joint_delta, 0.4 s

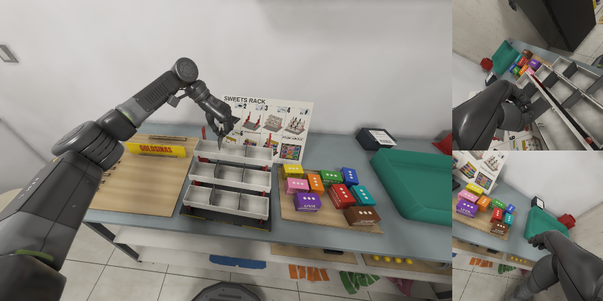R joints 104 138 -70 139 94 -80 19, 167 -480 290, 0 0 -100, 95 -30 0, 96, tips 15 -12 123, 21 106 124, 4 106 125, -13 107 122, -28 104 102. L joints 85 22 -65 61 106 -87 -68, 556 71 253, 11 -3 -99, 26 97 -1, 0, tips 17 -43 123, 21 -57 124, 4 -55 122, -10 -40 66, -22 -39 60. Torso joints 314. Base. Camera 87 4 611, 73 7 -68, 9 -100 0

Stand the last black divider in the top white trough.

R500500499499500500499500t500500500i500500500m500500500r500500500l500500500 L496495499489493506489500t502487495i500507497m500505498r500500500l500500500 B500500500
